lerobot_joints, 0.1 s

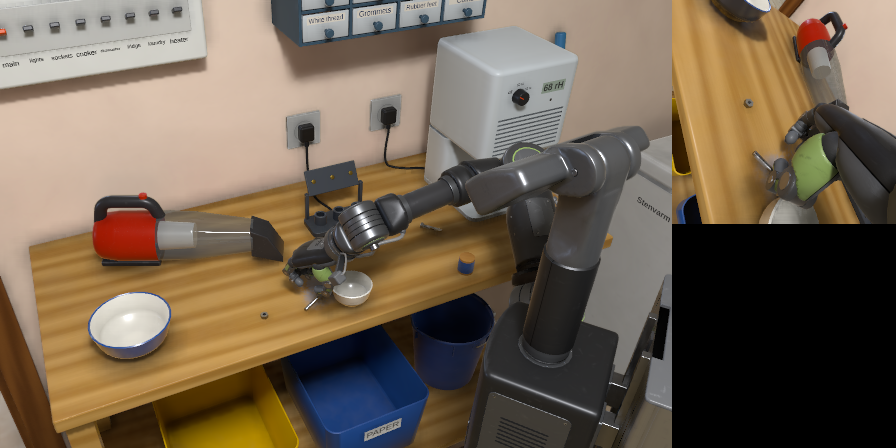R joints 142 57 51 123 79 69 -114, 481 -129 925, -1 -8 -100, 100 -6 0, 14, tips 19 30 98, 21 71 98, 6 50 71, -12 46 64, -26 44 59. Torso joints 660. Camera 25 653 1722, 37 -72 -58, -89 -46 1
{"j1.pos": 141.6, "j2.pos": 57.1, "j3.pos": 50.7, "j4.pos": 123.0, "j5.pos": 79.2, "j6.pos": 68.9, "j7.pos": -113.9, "grip.pos": 17, "thumb_x.pos": 18.7, "thumb_y.pos": 30.0, "thumb_z.pos": 97.6, "index_x.pos": 20.6, "index_y.pos": 70.8, "index_z.pos": 97.9, "middle_x.pos": 6.2, "middle_y.pos": 50.0, "middle_z.pos": 70.8, "ring_x.pos": -12.1, "ring_y.pos": 46.3, "ring_z.pos": 63.7, "little_x.pos": -25.9, "little_y.pos": 43.7, "little_z.pos": 58.5, "t1.pos": 659.9}

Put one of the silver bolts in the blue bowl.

{"j1.pos": 140.1, "j2.pos": 50.9, "j3.pos": 49.2, "j4.pos": 123.0, "j5.pos": 75.6, "j6.pos": 72.7, "j7.pos": -108.7, "grip.pos": 17, "thumb_x.pos": 18.7, "thumb_y.pos": 29.9, "thumb_z.pos": 97.6, "index_x.pos": 20.6, "index_y.pos": 71.0, "index_z.pos": 98.0, "middle_x.pos": 6.2, "middle_y.pos": 49.3, "middle_z.pos": 70.8, "ring_x.pos": -12.1, "ring_y.pos": 46.1, "ring_z.pos": 64.1, "little_x.pos": -25.9, "little_y.pos": 43.7, "little_z.pos": 58.9, "t1.pos": 659.8}
